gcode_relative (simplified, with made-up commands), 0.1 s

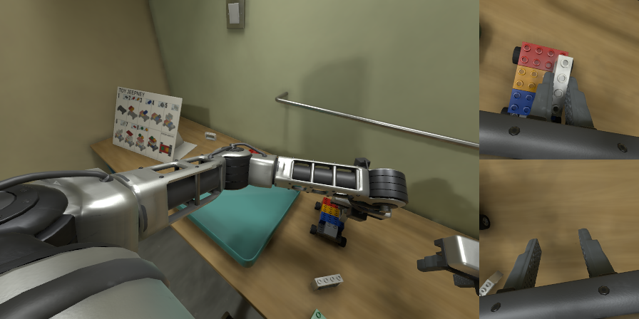R 438 -211 867, 28 4 -96, 13 -99 0, 46. L 529 -36 837, 49 5 -87, 13 -99 1, 14. Base. Head 35 38. Camera 106 51 1247, 65 45 -61, 57 -82 0

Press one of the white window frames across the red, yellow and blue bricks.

T2 G91 G1 X5.3 Y-0.8 Z31.7 A-0.3 B-2.6 C0.0 S0.4
